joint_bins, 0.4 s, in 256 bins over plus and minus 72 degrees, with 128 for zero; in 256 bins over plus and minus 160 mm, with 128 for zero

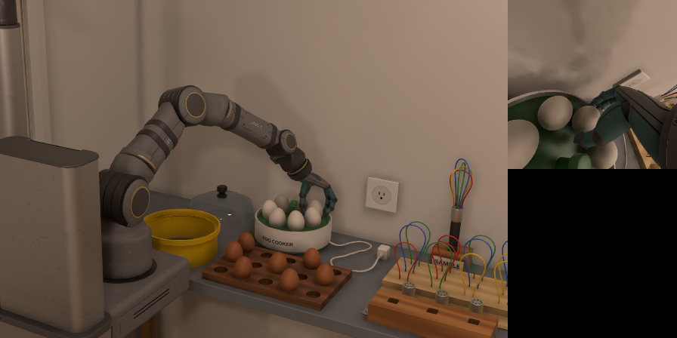R joints 0 50 -24 75 -5 26 40, 615 -206 921, 0 0 -100, 68 -74 0, 49, tips 12 8 104, 18 70 106, 3 69 105. Torso joints 577. Base. Camera -1159 -934 1701, 84 43 -33, 47 -88 3

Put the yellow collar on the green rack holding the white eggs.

123 114 125 135 126 135 127 153 129 130 128 128 127 128 128 127 128 128 128 128 128
